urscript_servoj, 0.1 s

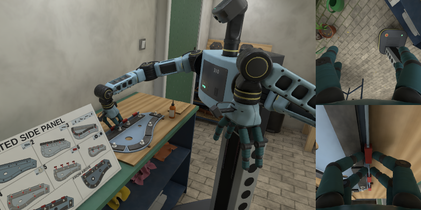R joints 69 34 -81 70 -108 101 -99, 507 -270 866, -24 -23 -94, 69 -72 0, 14, tips 18 -15 129, 19 15 130, -19 10 130, -19 -8 131. L joints 104 107 -73 130 -73 116 -63, 273 410 1123, 0 0 -100, 0 -100 0, 112, tips 19 66 131, 19 -66 131, -19 -66 131, -19 66 131. Torso joints 723. Base. Camera 628 826 1444, -29 -88 -38, -96 29 5
servoj([1.2041, 0.6003, -1.4127, 1.2133, -1.8898, 1.7555, -1.7247]) # right
rq_move(223) # right
set_thumb([0.018, -0.015, 0.129]) # right
set_index([0.019, 0.015, 0.130]) # right
set_middle([-0.019, 0.010, 0.130]) # right
set_ring([-0.019, -0.008, 0.131]) # right
servoj([1.8176, 1.8663, -1.2790, 2.2718, -1.2677, 2.0159, -1.1067]) # left
rq_move(0) # left
set_thumb([0.019, 0.066, 0.131]) # left
set_index([0.019, -0.066, 0.131]) # left
set_middle([-0.019, -0.066, 0.131]) # left
set_ring([-0.019, 0.066, 0.131]) # left
set_torso([0.723])
set_base([0.000, 0.000, 0.0000])

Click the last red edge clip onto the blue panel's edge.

servoj([1.2124, 0.6066, -1.4097, 1.2230, -1.8848, 1.7691, -1.7236]) # right
rq_move(220) # right
set_thumb([0.018, -0.016, 0.129]) # right
set_index([0.019, 0.016, 0.130]) # right
set_middle([-0.019, 0.014, 0.130]) # right
set_ring([-0.019, -0.012, 0.131]) # right
servoj([1.8178, 1.8678, -1.2792, 2.2730, -1.2677, 2.0155, -1.1070]) # left
